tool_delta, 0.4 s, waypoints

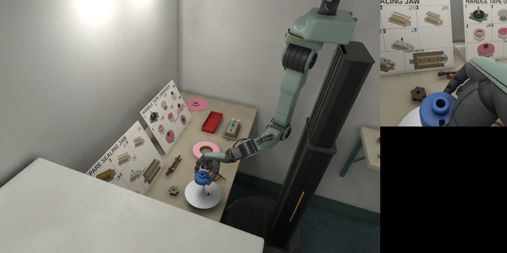R 85 925 824, -41 84 -35, -64 1 77, 45, tips 22 12 149, 19 98 150, 8 54 76, -14 52 67. Camera 1052, 2 61 79, 100 -3 0

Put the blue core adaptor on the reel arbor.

R502479510503500493485t501537493i505462492m500500500r500500500
